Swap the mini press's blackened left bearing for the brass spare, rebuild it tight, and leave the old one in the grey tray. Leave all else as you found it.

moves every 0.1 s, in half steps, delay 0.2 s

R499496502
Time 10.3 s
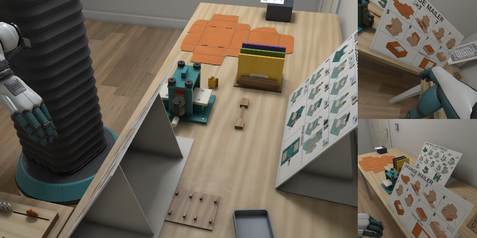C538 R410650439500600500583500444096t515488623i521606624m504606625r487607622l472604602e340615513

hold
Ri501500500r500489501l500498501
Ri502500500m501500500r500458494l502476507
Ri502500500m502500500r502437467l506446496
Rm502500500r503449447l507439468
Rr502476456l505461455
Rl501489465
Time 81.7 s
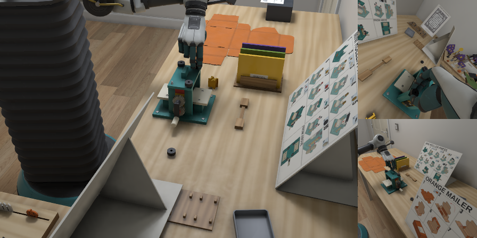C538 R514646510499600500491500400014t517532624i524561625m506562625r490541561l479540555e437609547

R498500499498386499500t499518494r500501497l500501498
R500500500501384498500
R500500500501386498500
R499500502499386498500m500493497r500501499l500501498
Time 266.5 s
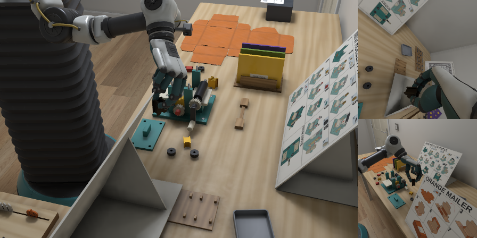C538 R489630437461586468564500423014t515532624i524561625m506561625r490543556l478542551e420609500

B511478510
B517467514
R507506492502500501500t500517494m499493497 B522458518
B526451521
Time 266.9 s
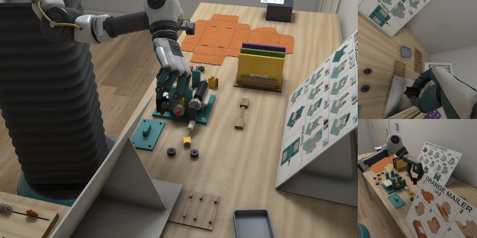C538 R494629433462586467565499424014t515532624i524561625m506561625r490543556l478542551e427609492

B528446524
B528446524
B528447523
B526450522
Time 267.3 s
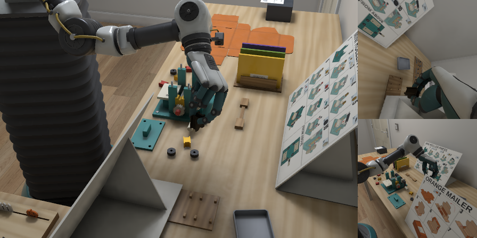C538 R517631418464587465570500429014t514532624i524561625m506561625r490543556l478542551e446609474

R496492507 B523456519
B518465515
B513475511
B506487506
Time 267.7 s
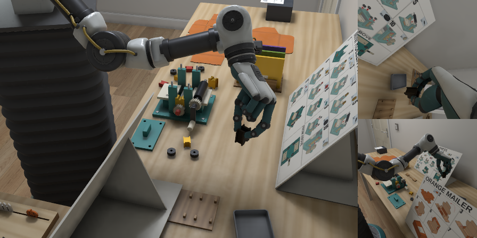C538 R538631407466587463574500433014t514532624i524561625m506561625r490543556l478542551e462610459

hold
hold
hold
hold
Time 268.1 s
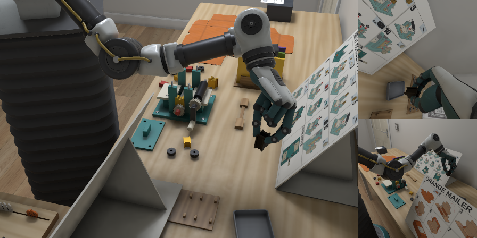C538 R543630406467587462576500434014t514532624i524561625m506561625r490543556l478542551e465610457

hold
hold
Rt502516495
hold
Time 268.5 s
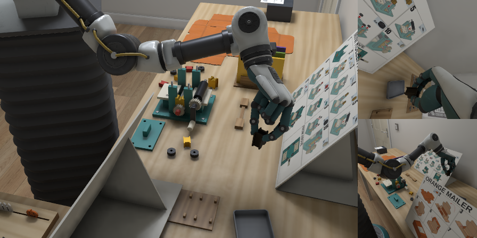C538 R543631405467587462575500434014t514532624i524561625m506561625r490543556l478542551e465609457

hold
hold
R495506494
R494520484
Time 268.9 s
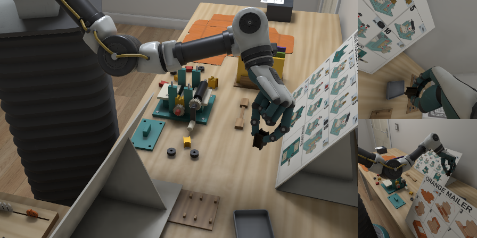C538 R543630405467587462575500434014t515532624i524561625m506561625r490543556l478542551e465609457

R489542468
R486560454
R482572447
R481578444
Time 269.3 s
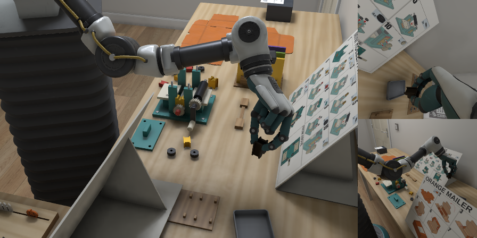C538 R542638400467587462575500434014t515532624i524561625m506561625r490543556l478542551e462610454

R483574445
R485568452
R489546468
R492528479
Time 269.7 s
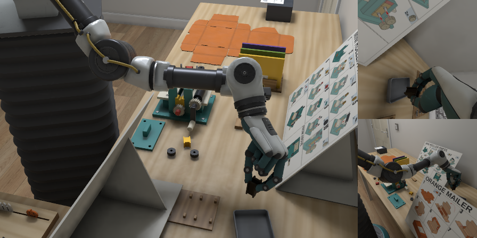C538 R538655388467587463575501434014t515532624i524561625m506561625r490543556l478542551e462610452

hold
R498498501
R497496503
hold
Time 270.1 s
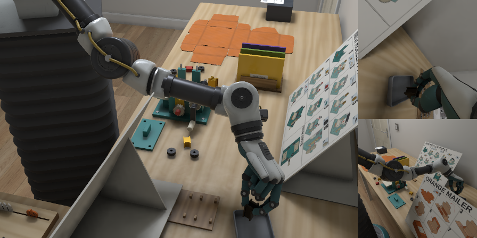C538 R537661383467587463575500434014t515532624i524561625m506561625r490543556l478542551e462609452

R498498501
R498508501
R499520502
R498532501
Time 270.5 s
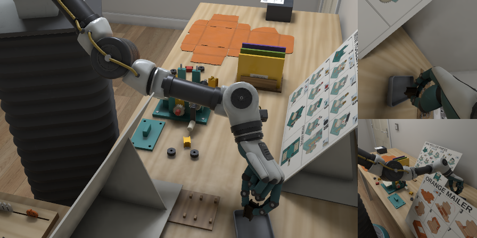C538 R538662383467587462575500434014t515532624i524561625m506561625r490543556l478542551e463609453

R498536501
R497530503
R496516505
hold
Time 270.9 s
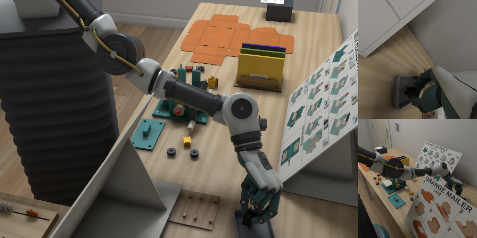C538 R538670383467587463575500434014t515532624i524561625m506561625r490543556l478542551e468606456

R495496503
hold
hold
Rt502512496i499494498m500494498
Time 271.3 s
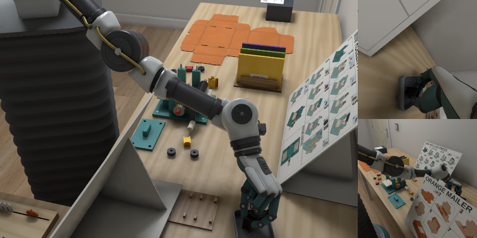C538 R538671383467587462576500434014t515532624i524561625m506561625r490543556l478542551e468606456

Rt501504499i500498499m500498499
Rt500499500i500501500m500501500
Rt500497500i500503500m500503500
Rt500495500i500505500m500505500
Rt500493500i500508500m500507500r500498504l501498502
Rt500496500i500505500r500499504l500499503
Rm500503500r500498507l501498506
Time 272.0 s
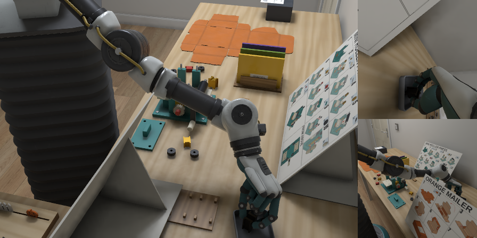C538 R538672383467587462575500434025t514526624i524567625m506567625r490542557l478541551e468606456

Rt501500500
R496492501r500500504l500500502
Rr500500502l500500502
R495492503r500500502
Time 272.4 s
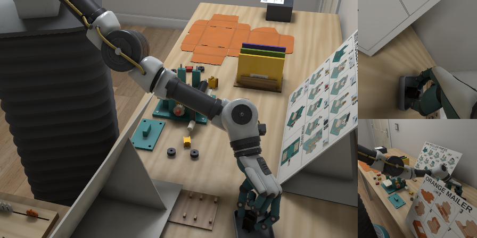C538 R538672383467587462575500434030t515524624i524569625m506570625r490540563l479539557e468606456

R497490503l501499502
R497480503r500500501l500500501
R496466505r500500501l500500501
R499454516500494500500
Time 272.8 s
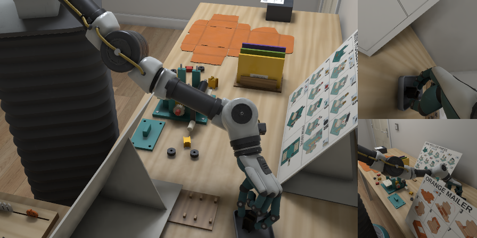C538 R538670383467587462575500434030t515524624i524569625m506570625r490540565l479539559e467607456

R504450535500486500500
R510460565500472500500
R517472592500460500500
R521480608500454500500
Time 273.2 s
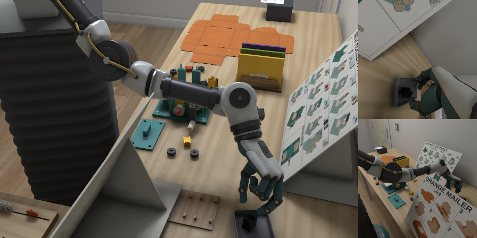C538 R540661391472587459583500444030t515524624i524569625m506570625r490540566l478539559e458613453

R524482611500450500500
R526482612502450501500
R524482609502450501500
R524480609500450500500
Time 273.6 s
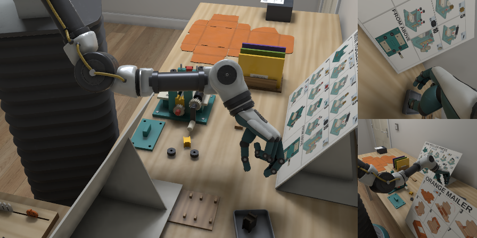C538 R545658414488586451597500477030t515524624i524569625m506570625r490540566l478539559e449621456

R524480609500450500500
R524480609502450501500
R524482609502450501500
R527480608502450499500
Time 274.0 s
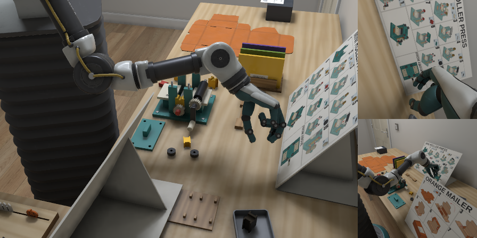C538 R551655434505586450600500509030t515524624i524569625m506570625r490540566l478539559e447625461

R526480605502452499500
R525480607500450500500
R525480607500450500500
R525480607502450501500
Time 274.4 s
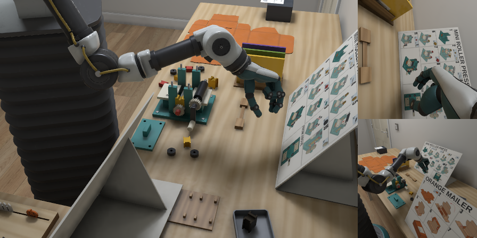C538 R558651460524586456587500549030t515524624i524569625m506570625r490540566l478539559e450627473

R524480605502452501500
R521482598502454501500
R520484587500458500500
R515486565501470498500
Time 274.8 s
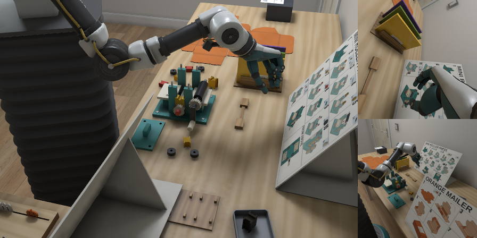C538 R564647483538587468564500577030t515524624i524569625m506570625r490540566l478539559e457625483

R507490540502482499500
R501494517502492501500
hold
hold
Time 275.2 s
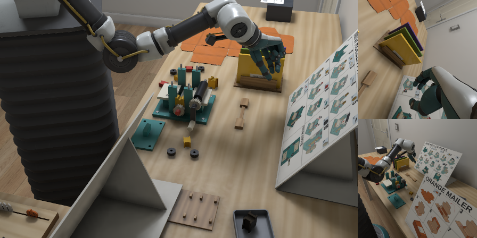C538 R567646493543587475551500586030t515524624i524569625m506570625r490540566l478539559e460623487

R498496501
hold
B498505498
B494513494
B491522489
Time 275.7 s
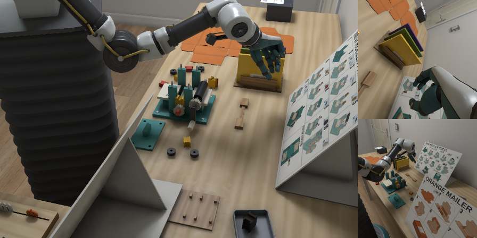C538 R567646493543587475551500586030t515524624i524569625m506570625r490540566l478539559e460623488

B487531485
B484539482
B482544480
B481547478
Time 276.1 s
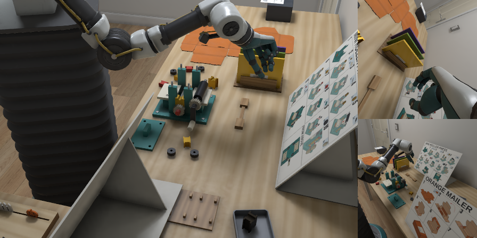C538 R559646497542587473554500584030t515524624i524569625m506570625r490540566l478539559e450623498

B480548478
B480549477
B481547478
B482543480
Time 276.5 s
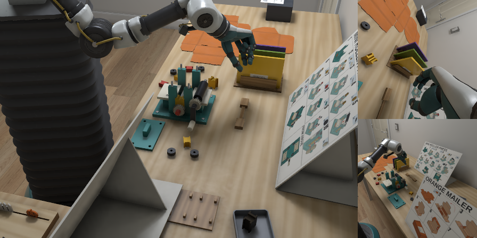C538 R546645506540587471559500581030t515524624i524569625m506570625r490540566l478539559e440623510

B484538482
B488530486
B491522490
R503500497500498500500 B495512494
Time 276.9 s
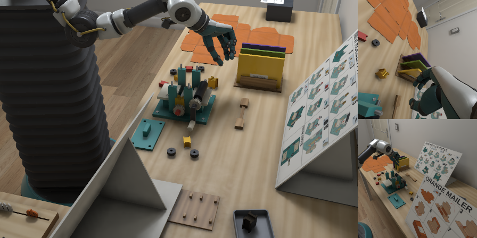C538 R532645516538587468564500577030t515524624i524569625m506570625r490540566l478539559e426623527

hold
R501500496
hold
hold
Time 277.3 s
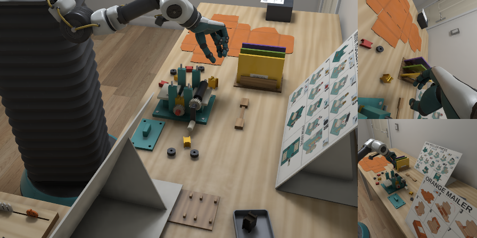C538 R530645518538587468565500576030t515524624i524569625m506570625r490540566l478539559e424623530

hold
R495488509
R495490511
R494512521
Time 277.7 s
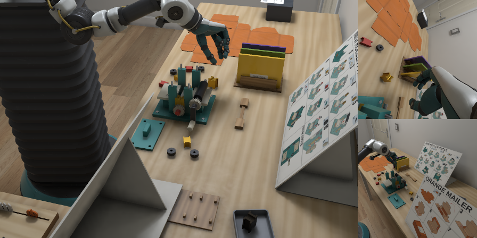C538 R530646517538587468565500576030t515524624i524569625m506570625r490540566l478539559e424623530

R492540533
R492560543
R491564545498498499500
R491552537
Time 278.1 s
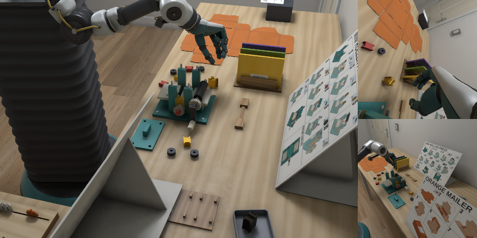C538 R529651522538587468565500576030t515524624i524569625m506570625r490540566l478539559e421625536

R493530523
R495512511
R496502505
R499496502
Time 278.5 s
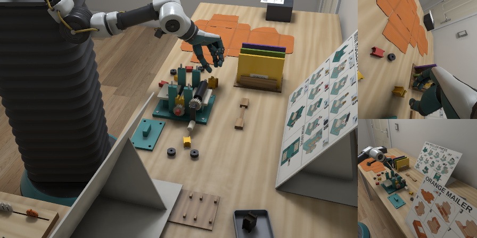C538 R528661529538587468564500577030t515524624i524569625m506570625r490540566l478539559e419627540

hold
hold
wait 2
R498494499
hold
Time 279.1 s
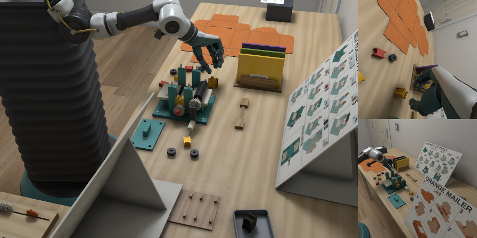C538 R528661529538587468564500577030t515524624i524569625m506570625r490540566l478539559e419627540

hold
hold
R498510499
R499524498500502500500
R498538499
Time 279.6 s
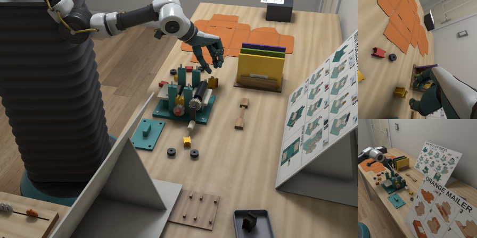C538 R528661529539586468564500577030t515524624i524569625m506570625r490540566l478539559e419627540

R498544501t500504500i500496500m500495500
R497534503
R499520502i500496500m500495500
R499506502t500503500i500495500m500495500
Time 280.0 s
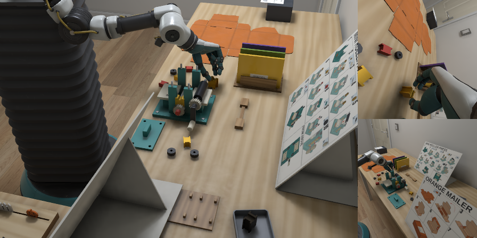C538 R528670528538587467565500576026t515526624i524567625m506567625r490540566l478539559e418628540

Rt500503500m500495500
Rt500503500i500495500m500495500
Rt500501500i500495500m500499500
Rt500502500i500499500m500498499
